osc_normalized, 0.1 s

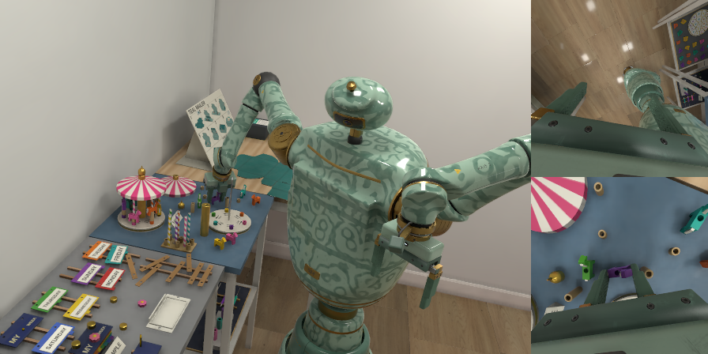R 51 -611 36, -9 -30 -95, -96 28 0, 39. L 300 350 355, 0 0 -100, 0 -100 0, 110. Base. Camera 1086 779 948, -61 -67 -42, -76 64 11

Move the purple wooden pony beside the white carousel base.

[0.000, -0.002, -0.019, 0.000, 0.000, 0.000, 0.39, 0.000, 0.000, 0.000, 0.000, 0.000, 0.000, -1.00, 0.000, 0.000, 0.000]
